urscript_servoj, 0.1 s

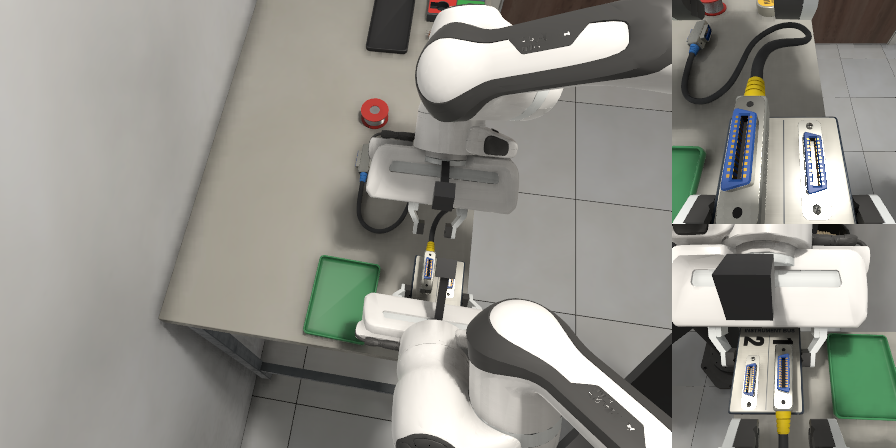R joints 7 16 9 118 43 77 43, 509 -96 164, -51 57 -64, 75 66 0, 29. L joints -52 -56 106 137 145 38 80, 444 -49 90, 51 -59 -62, -76 -66 0, 75. Camera 337 159 852, 35 -20 -91, -62 -78 -7
servoj([0.1306, 0.2833, 0.1571, 2.0580, 0.7506, 1.3376, 0.7517]) # right
rq_move(162) # right
servoj([-0.9031, -0.9700, 1.8564, 2.3907, 2.5256, 0.6657, 1.4028]) # left
rq_move(16) # left

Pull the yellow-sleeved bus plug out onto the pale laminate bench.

servoj([0.1378, 0.2758, 0.1631, 2.0749, 0.7602, 1.3216, 0.7526]) # right
servoj([-0.8831, -0.9488, 1.8289, 2.3980, 2.5041, 0.6529, 1.4064]) # left
rq_move(48) # left
